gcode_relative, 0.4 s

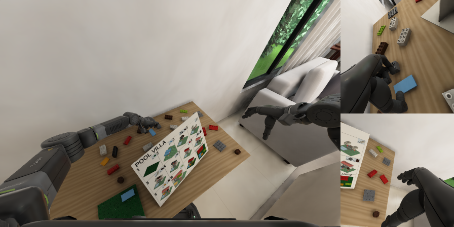R 368 -368 326, 0 0 -100, 96 26 0, 96, tips 15 -12 123, 21 106 124, 4 106 125, -13 107 122, -28 104 102. L 546 134 37, 0 0 -100, -63 78 0, 26, tips 16 -18 106, 16 -76 108, 6 -44 74, -10 -40 66, -22 -39 60. Base. Head 0 47. Camera 72 -2 725, 68 0 -73, 0 -100 0

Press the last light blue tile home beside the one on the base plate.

T2 G91 G1 X1.6 Y-0.3 Z-33.1 A0.0 B0.0 C0.0 S26.1
